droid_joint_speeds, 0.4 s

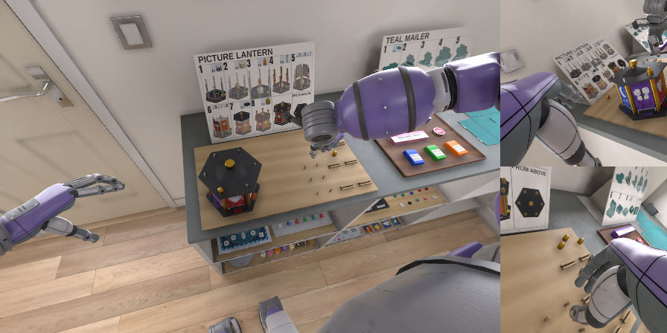R joints 102 63 -125 115 -137 83 -46, 397 -365 920, 0 -1 -100, 39 -92 1, 26, tips 15 26 124, 24 67 125, 6 67 125, -10 40 66. L joints 3 32 16 119 85 -72 -35, 366 207 995, 12 -45 -88, -67 62 -41, 96, tips 15 12 123, 21 -106 124, 4 -106 125, -13 -107 122. Torso joints 517. Base. Head -21 55. Camera 98 -26 1402, 54 -20 -82, -35 -94 0

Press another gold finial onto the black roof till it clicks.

[-0.15, 0.26, 0.07, -0.52, -0.08, -0.57, -0.45, 0.73, 0.000, 0.000, 0.000, 0.000, 0.000, 0.000, 0.000, 0.000, 0.000, 0.000, 0.000, 0.000, 0.01, 0.01, 0.01, 0.02, 0.01, 0.00, 0.02, 0.00, 0.000, 0.000, 0.000, 0.000, 0.000, 0.000, 0.000, 0.000, 0.000, 0.000, 0.000, 0.000, -0.005, 0.000, 0.000, 0.000, 0.00, 0.00]
